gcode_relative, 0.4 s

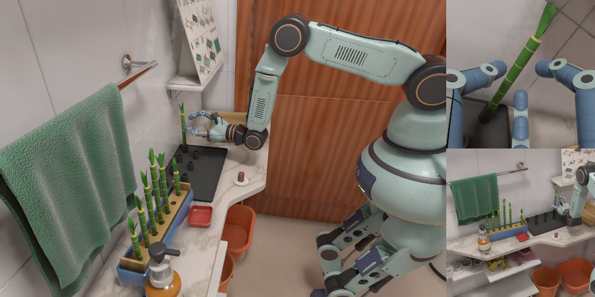R 650 -163 125, 97 -24 0, -24 -97 0, 36, tips 0 -26 147, 23 14 147, -22 13 147. Base. Camera 420 768 594, 10 -85 -51, -99 -12 1

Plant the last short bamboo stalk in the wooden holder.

G91 G1 X19.9 Y-3.8 Z-0.2 A0.0 B0.0 C0.0 S36.2
